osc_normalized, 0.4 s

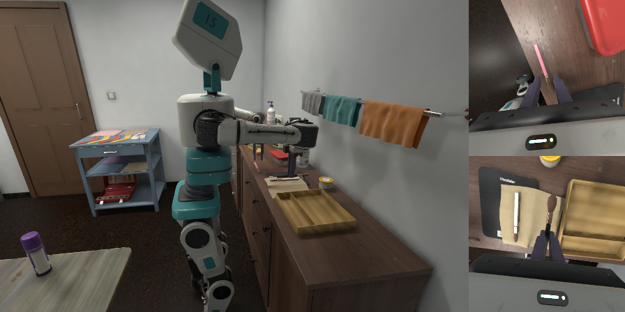R 447 38 107, 0 0 -100, -1 -100 0, 11. L 359 372 76, 0 -1 -100, 98 -21 0, 34. Base. Camera 32 -932 588, 12 93 -35, 99 -14 -2

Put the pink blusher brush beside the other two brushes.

[-0.021, 0.286, -0.064, 0.000, 0.000, 0.000, 1.00, -0.025, 0.086, -0.200, 0.009, -0.001, 0.271, 0.47, 0.000, 0.000, 0.000]
